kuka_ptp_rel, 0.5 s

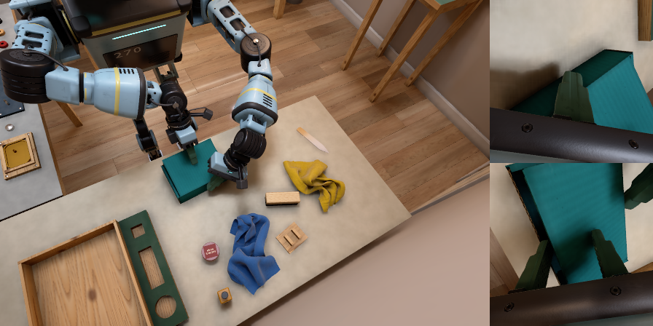R joints 141 10 -115 96 88 -65 -5, 550 -9 944, 37 0 -93, 93 2 37, 48. L joints 117 12 -98 49 126 -63 -1, 660 10 910, 0 -58 -81, -47 -72 51, 0. Torso joints 393. Base. Camera 986 -112 1738, -38 27 -89, 47 88 7

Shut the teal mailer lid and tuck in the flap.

R: PTP_REL {A1 -3.23, A2 -0.26, A3 2.38, A4 -6.76, A5 11.24, A6 -3.87, A7 -10.24}
R: GRIP(54.1)
L: PTP_REL {A1 -0.11, A2 -0.01, A3 -0.02, A4 -0.03, A5 0.00, A6 0.04, A7 -0.05}
